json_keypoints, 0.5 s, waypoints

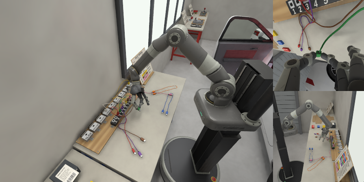R 552 -101 159, -11 49 -86, -59 -73 -35, 13, tips 0 -19 176, 30 100 174, 0 17 177, -30 98 175. Base. Camera 528 639 951, 4 -76 -65, -100 -4 -1
{"arm": {"points": [565.1, -160.4, 262.3, 562.0, -89.3, 164.2, 542.8, -113.3, 152.9], "thumb": [0.0, -18.9, 175.5], "index": [30.3, 100.1, 174.3], "middle": [0.0, 17.1, 177.2], "ring": [-30.3, 97.8, 175.1]}, "base": [0.0, 0.0, 0.000]}

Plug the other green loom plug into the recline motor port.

{"arm": {"points": [577.7, -207.2, 348.6, 585.8, -150.6, 242.6, 584.1, -169.2, 234.5], "thumb": [0.0, -6.5, 170.5], "index": [30.3, 95.7, 176.2], "middle": [0.0, -1.9, 170.3], "ring": [-30.3, 95.3, 176.1]}}
